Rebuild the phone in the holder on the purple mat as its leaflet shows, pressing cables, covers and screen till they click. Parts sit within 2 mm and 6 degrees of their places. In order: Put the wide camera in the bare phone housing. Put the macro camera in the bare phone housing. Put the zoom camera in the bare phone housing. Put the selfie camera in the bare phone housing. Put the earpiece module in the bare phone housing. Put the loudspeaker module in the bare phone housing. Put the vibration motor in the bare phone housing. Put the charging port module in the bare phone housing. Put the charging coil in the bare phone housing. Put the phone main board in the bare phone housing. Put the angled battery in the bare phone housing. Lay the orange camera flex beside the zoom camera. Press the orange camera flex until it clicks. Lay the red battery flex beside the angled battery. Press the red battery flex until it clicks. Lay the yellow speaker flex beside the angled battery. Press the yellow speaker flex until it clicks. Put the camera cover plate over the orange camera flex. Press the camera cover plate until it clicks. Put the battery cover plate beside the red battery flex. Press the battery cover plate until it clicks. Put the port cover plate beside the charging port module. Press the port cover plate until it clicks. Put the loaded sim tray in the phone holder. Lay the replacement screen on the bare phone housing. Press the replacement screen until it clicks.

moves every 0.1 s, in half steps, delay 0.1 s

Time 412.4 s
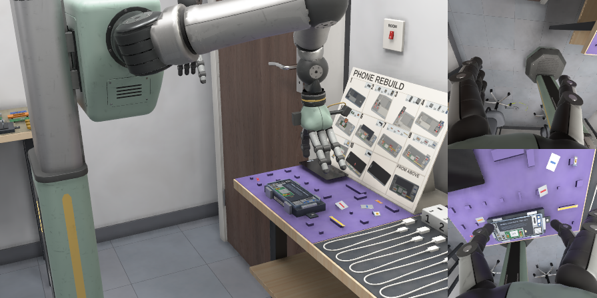C520 R559627585505600499526498404098t500440646i523603629m500556647r477602629e547523519 L476593699500600500539500408126t500576645i523426647m500426647r477426647e408511723

R584508486501516490500t500507500m500489496
R582512486501516490500t500508499m500488491e505510515
R580520485500516492500t500508500m500489488e505510521
R577526488500516492500t500509497m500490488
R569534488500514492500t500509494m500491493
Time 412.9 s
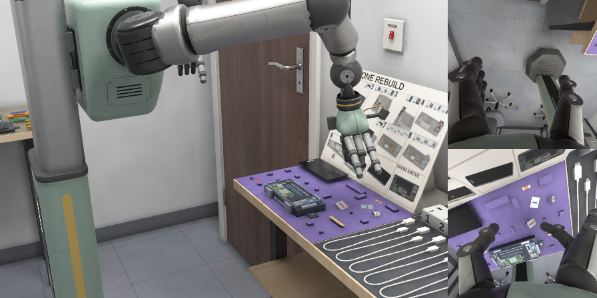C520 R582631581512599498511497401069t500450645i523603629m500536638r477602629e547526522 L476593699500600500539500408126t500576645i523426647m500426647r477426647e408511723

R555542491500512492500t500509491m500490496
R537550493500508494500t500509488m500491499
R522552494500504497500t500509489m500494500
R511548497500502497500t500509493m500495500
R503542497t500508497
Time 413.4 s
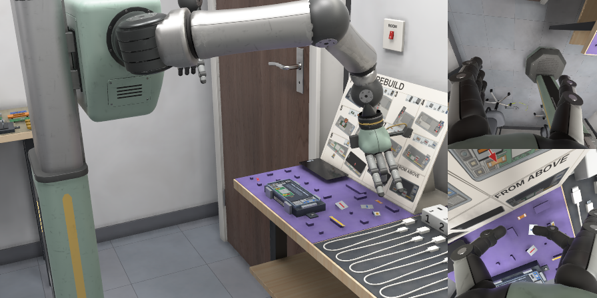C520 R596643579516599496501496400040t500465632i523603629m500523631r477602629e549534528 L476593699500600500539500408126t500576645i523426647m500426647r477426647e408511723

R501534499t500507500
R500526497t500506500
R499514499
Rt500505498i500499501m500493497r500498502
Rt500501500i500500499m500499500r500501500
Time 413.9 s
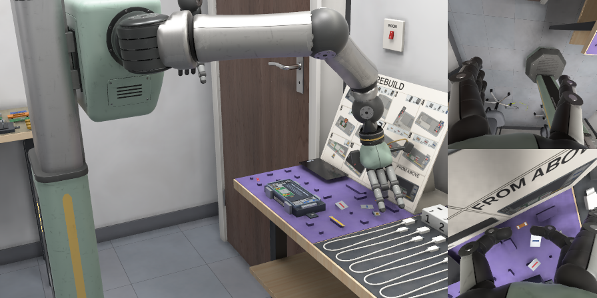C520 R597652579517598496501496400027t500475629i523603629m500520631r477602629e550540530 L476593699500600500539500408126t500576645i523426647m500426647r477426647e408511723

Rt500503500m500501500
R499500499t500504499i500499501m500496498r500498502
R499512499t500502501i500502498m500502501r500499500
R497522497t500501500i500504496r500501499
R497524497i500503497
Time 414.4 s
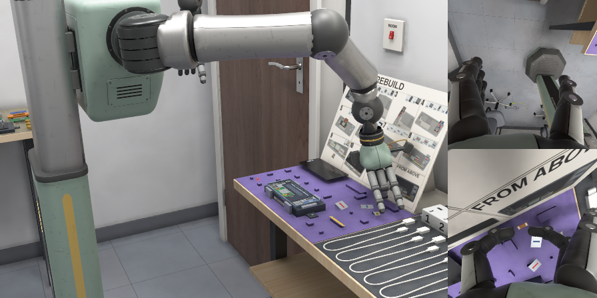C520 R597653579517598496501496400019t500479628i523600632m500516629r477601631e550540531 L476593699500600500539500408126t500576645i523426647m500426647r477426647e408511723

R499518499i500504496r500504496
R499508499r500503497
Rt500499501r500503497
R497502497500502500500r500502498
hold
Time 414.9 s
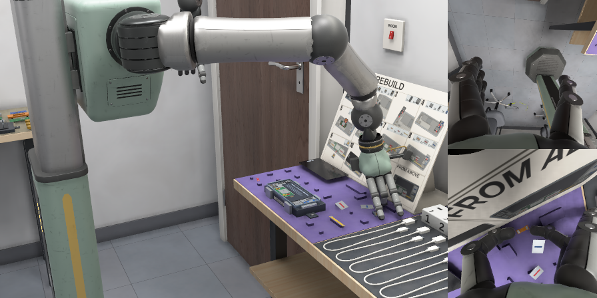C520 R597657579517598496501496400022t500480628i523600632m500519631r477600631e550543532 L475593699500600500539500408126t500576645i523426647m500426647r477426647e408511723

Rr500499501
Rt500501501i500503498m500498500r500502498
Rt500504501m500495500
hold
Rt500504501m500495500
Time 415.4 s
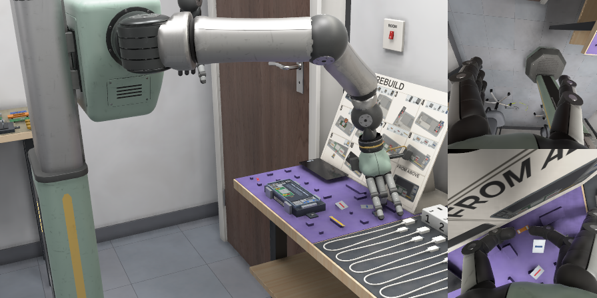C520 R597657580517598496500496400018t500481628i523602630m500516631r477600631e550543532 L476593699500600500539500408126t500576645i523426647m500426647r477426647e408511723

Rt500503500
Rt500503500
Rt500500499i500499501m500498499r500502498
Ri500497503r500501499
R498502496i500496504m500498499r500500499
R498496496r500499500
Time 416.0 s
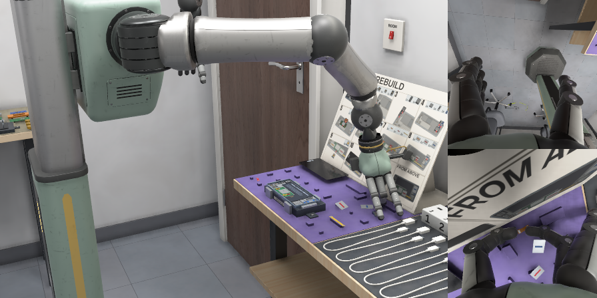C520 R597657579517598496500496400011t500483628i523601631m500512630r477600632e550543532 L476593699500600500539500408126t500576645i523426647m500426647r477426647e408511723

R498490496t500501501i500499501
R499486499
R499482499
R499480499t500502500i500503497m500502501r500509492
R499480499t500502500r500509492
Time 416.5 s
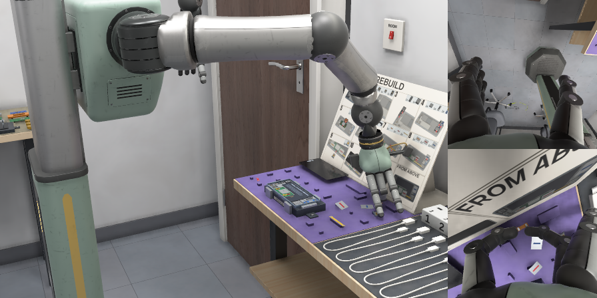C520 R597654579517598496500496400010t500484629i523600632m500511630r477595636e550541531 L476593699500600500539500408126t500576645i523426647m500426647r477426647e408511723

R499488499i500503497
Ri500504496r500504496
Ri500503497r500504496
hold
R499498499501500501500t500498500m500502500r500504496
R500502497504504501500t500495500i500503498m500506500
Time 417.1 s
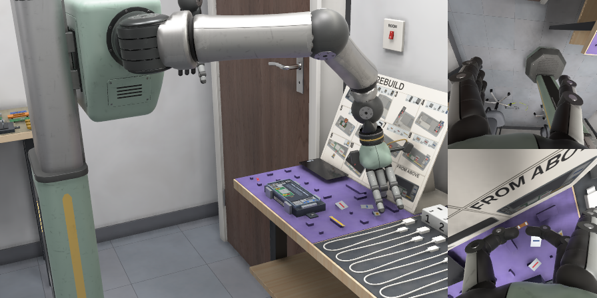C520 R597652579517598496500496400010t500486629i523599633m500513630r477599632e550540530 L476593699500600500539500408126t500576645i523426647m500426647r477426647e408511723

R500506497507508501500t500494500m500506500
R498508496504506501500i500504496
R497506497i500502498
hold
R500500500
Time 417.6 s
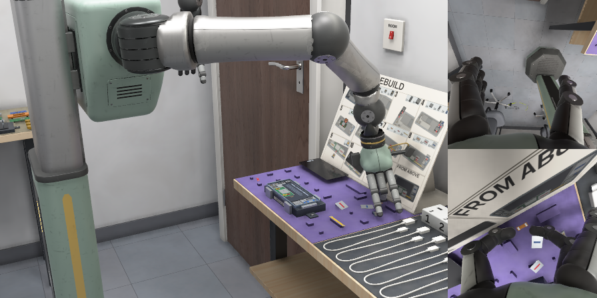C520 R597654579516599498496499400021t500480628i523602630m500519631r477599632e550541529 L476593699500600500539500408126t500576645i523426647m500426647r477426647e408511723

hold
hold
R499508499
R497516497
R497516497
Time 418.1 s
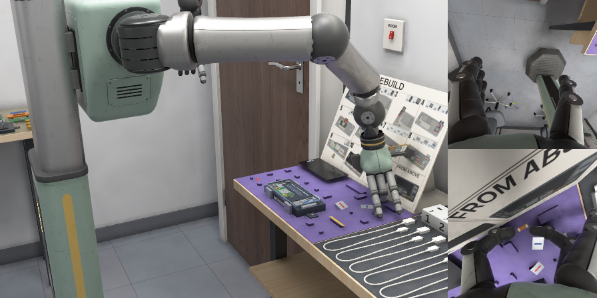C520 R597655579516599498496499400022t500480628i523602629m500519631r477599632e550542529 L476593699500600500539500408126t500576645i523426647m500426647r477426647e408511723

R499510499
R499508499r500505495
hold
Rt500499501r500505495
hold
Rt500501501m500498500r500501498
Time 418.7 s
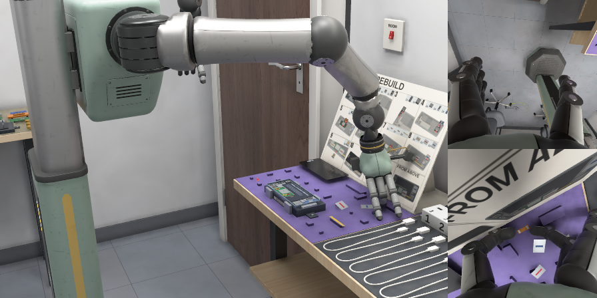C520 R597657579516599498497499400021t500480628i523602629m500519630r477602630e550544530 L475593699500600500539500408126t500576645i523426647m500426647r477426647e408511723

Rt500505501m500495501
hold
R498504496m500495500r500501499
Rt500499500m500499499r500501499
Rt500499500i500498502m500499499r500499501
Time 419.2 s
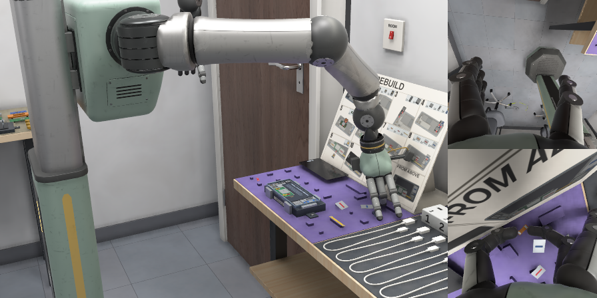C520 R597657579516599498496499400013t500484629i523602629m500515630r477602630e550544530 L475593699500600500539500408126t500576645i523426647m500426647r477426647e408511723

Ri500496503m500499500
R498496496i500495504m500499500r500498502
R498490496
R499486499t500501500m500499500r500498502
R499482499i500499501
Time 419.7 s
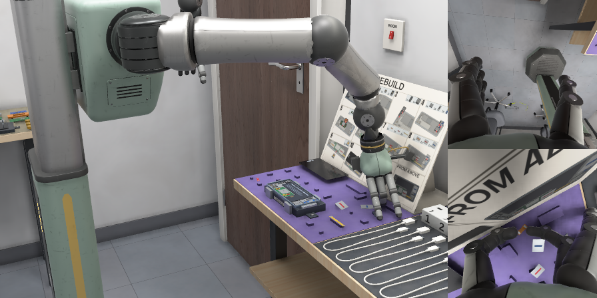C520 R597656579516599498496498400012t500483628i523598633m500513630r477601631e550543530 L476593699500600500539500408126t500576645i523426647m500426647r477426647e408511723

R499480499i500499501
R499480499i500505496m500500501r500503497
R499488499i500504496m500499500r500502498
Rt500501500i500501499r500501499
Ri500503498m500500501r500503497
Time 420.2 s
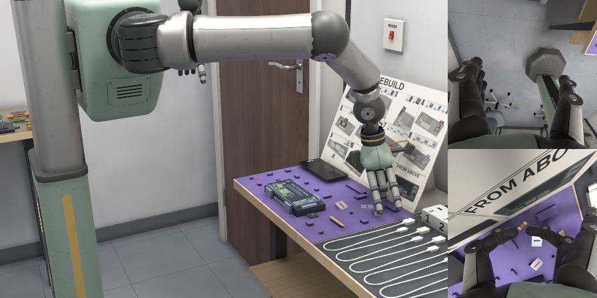C520 R597652579516599498496499400011t500484628i523600631m500513630r477600632e550540528 L476593699500600500539500408126t500576645i523426647m500426647r477426647e408511723

hold
hold
hold
R496504499500512503500t500499500m500502499r500504496
R493510499500522506500t500497500m500504499
R496508499500518503500
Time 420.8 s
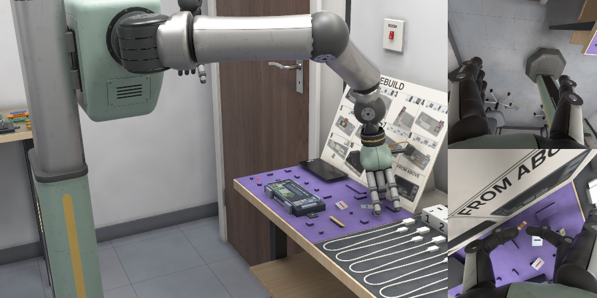C520 R596653579514599497490499400011t500485628i523603629m500513631r477599632e550541529 L476593699500600500539500408126t500576645i523426647m500426647r477426647e408511723

Rm500502500
hold
R497498497
R497500497
R499508499
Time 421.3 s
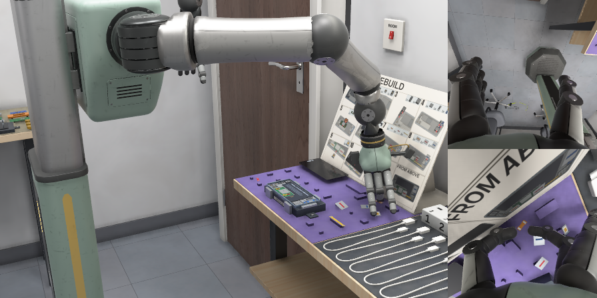C520 R596654579513599497485499401016t500482628i523603629m500516630r477599632e550542530 L476593699500600500539500408126t500576645i523426647m500426647r477426647e408511723

R499516499500498500500
R499516499
R500512497
Rr500502498
Rt500500501r500502498
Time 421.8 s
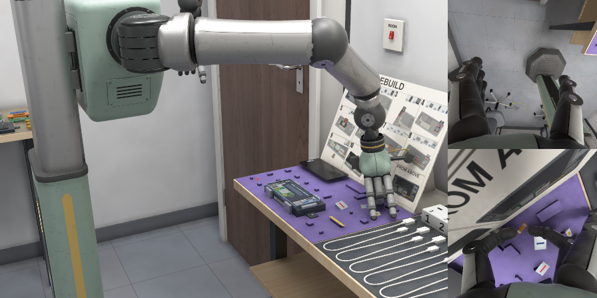C520 R596657579513599496486498401016t500482628i523603629m500516630r477600631e550544531 L475593699500600500539500408126t500576645i523426647m500426647r477426647e408511723

Rr500503498
Rr500503497
Rt500499501r500503497
Rr500502497
Rt500501501m500499500r500501499
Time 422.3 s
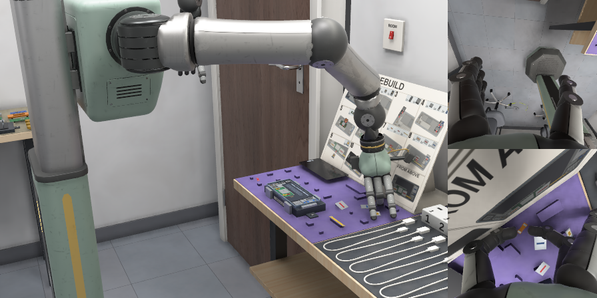C520 R596657579513599497486498401016t500483628i523603629m500516630r477603628e550544531 L475593699500600500539500408126t500576645i523426647m500426647r477426647e408511723

Rt500504501m500495501r500500501
hold
Rt500504500m500495500
Rt500503500m500495500
Rt500503500m500495500
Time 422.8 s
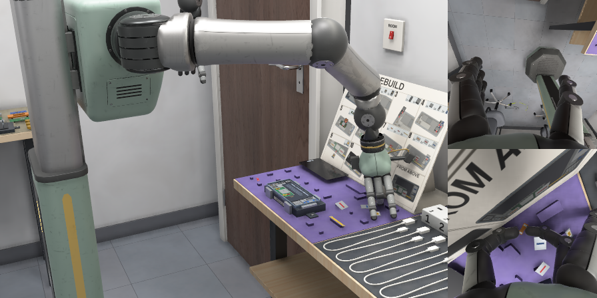C520 R596657579513599497486499401008t500486629i523603629m500511630r477602629e550544531 L476593699500600500539500408126t500576645i523426647m500426647r477426647e408511723

Rt500498500m500495500
Rm500495500
Rt500499500m500500501
Rt500501500i500497502m500501500r500499501
Rt500502500i500497503m500501500r500498502
R499496499i500496504
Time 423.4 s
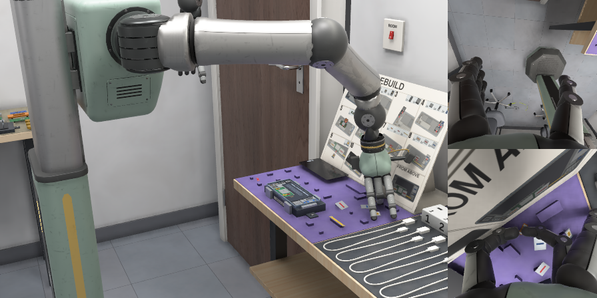C520 R596657579513599496486498401003t500486628i523601630m500506630r477602630e550545531 L476593699500600500539500408126t500576645i523426647m500426647r477426647e408511723

R497490497i500496503r500497502
R499484499i500499501
R499482499i500499501r500499501
R499480499i500498501r500497502
R499482499t500503501i500504496m500498501r500503497
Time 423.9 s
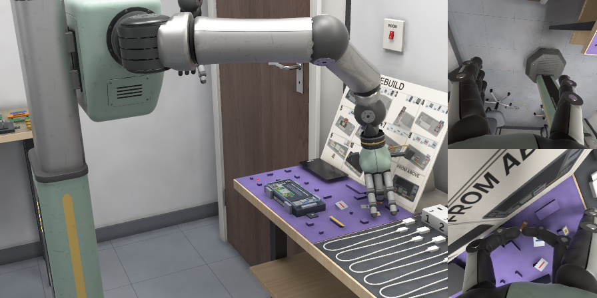C520 R596654579513599497486499401002t500487628i523598633m500507630r477600632e550543530 L476593699500600500539500408126t500576645i523426647m500426647r477426647e408511723

R499488499t500505501
Rm500498501
Rt500505500
Rt500501499i500499501m500497499r500500501
Ri500497503r500498502
Rm500496498r500496503
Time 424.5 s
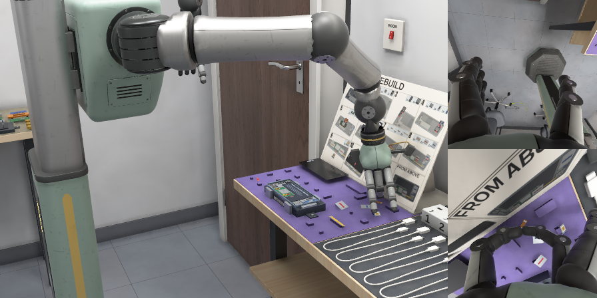C520 R596652579513599497486499401000t500491630i523602629m500506632r477602629e550541529 L476593699500600500539500408126t500576645i523426647m500426647r477426647e408511723

Rt500501499i500496503r500495504
R498504496500502500500t500501499m500498498r500498502
R500512492500506503500t500498499i500501499m500503499r500501499
R500516492500508503500t500495500i500504497m500507500r500504497
R500512494t500494500i500505496m500508500r500504496
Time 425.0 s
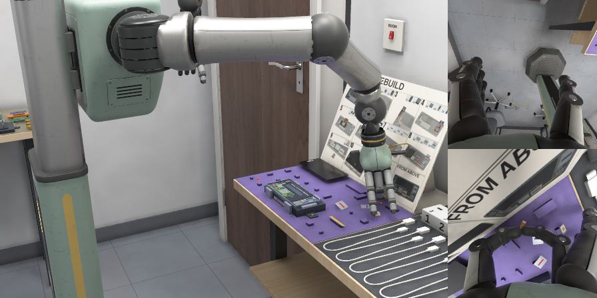C520 R596653578512599496484498401000t500490629i523598633m500506631r477598633e550543530 L476593699500600500539500408126t500576645i523426647m500426647r477426647e408511723

R498510496
R497508497
R499506499
R499506499m500501500r500502498
R498504496r500504497
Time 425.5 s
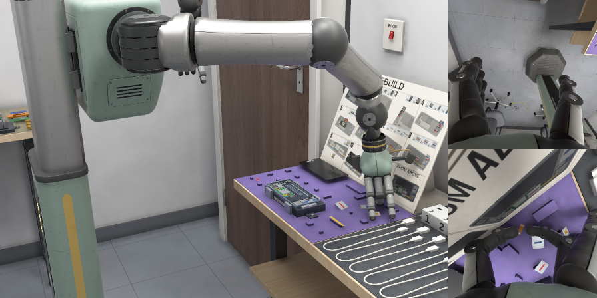C520 R596656578512599496482498402011t500485629i523603629m500513631r477599632e550545531 L476593699500600500539500408126t500576645i523426647m500426647r477426647e408511723

R497502494501500501500
R497502492r500504496
R497502489
R497502486t500500501r500504496
R495502485
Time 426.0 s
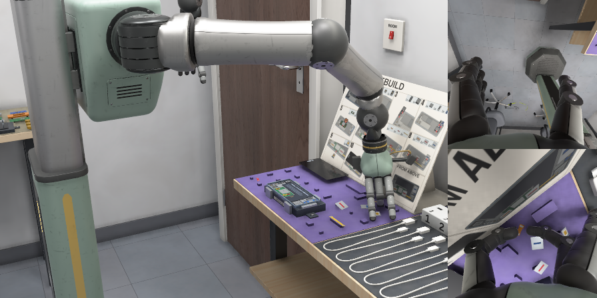C520 R596657577511599496482498402012t500484628i523603629m500514631r477601631e550545530 L476593699500600500539500408126t500576645i523426647m500426647r477426647e408511723

R495502485
R497502486r500504496
R497502486r500504496
R495502487t500500501r500502497
R498502490r500501499
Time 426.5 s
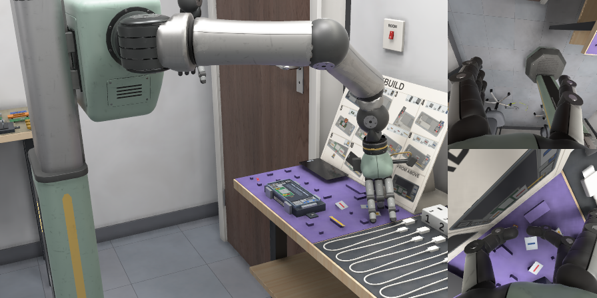C520 R595657574511599497482499402012t500484628i523603629m500514631r477602629e549544527 L476593699500600500539500408126t500576645i523426647m500426647r477426647e408511723

R498502493t500500502
Rr500498502
hold
Rr500499501
Rt500499501r500499500
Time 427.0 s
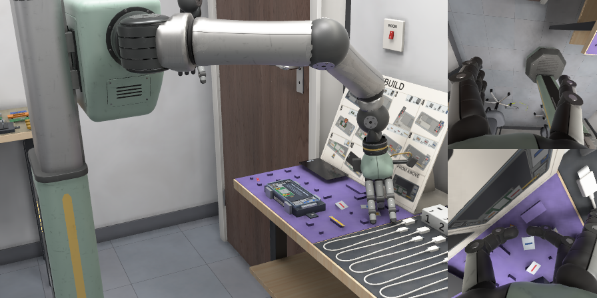C520 R595657573511599496482499402012t500485629i523603629m500514631r477601631e549544526 L475593699500600500539500408126t500576645i523426647m500426647r477426647e408511723

Rr500500499
hold
hold
Rr500504496
Rr500505495
hold
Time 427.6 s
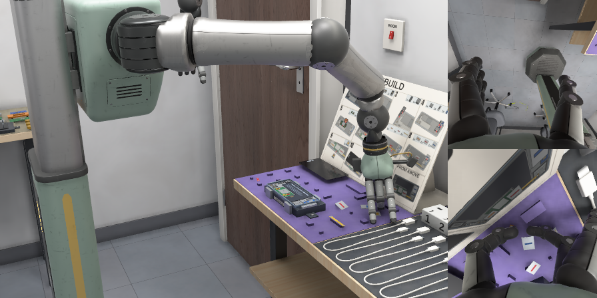C520 R595657573511599496482498402012t500485629i523603629m500514631r477600632e549544527 L475593699500600500539500408126t500576645i523426647m500426647r477426647e408511723

Rr500505494
Rr500505494
Rr500506494
R499498499r500506493
R499490499t500498501
R499484501r500503497
R500480506t500500499r500502498
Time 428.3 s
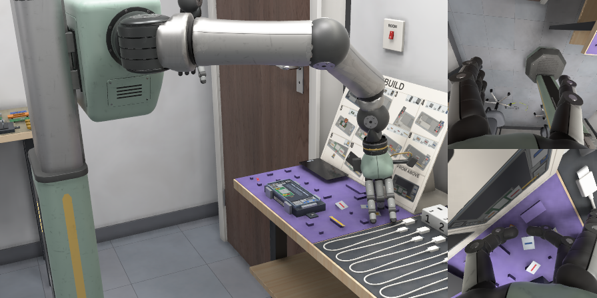C520 R595656573511599496482498402012t500484630i523603629m500514631r477603629e549544526 L476593699500600500539500408126t500576645i523426647m500426647r477426647e408511723

R500482514r500501499
R502486518
R502490513
R500496506
hold
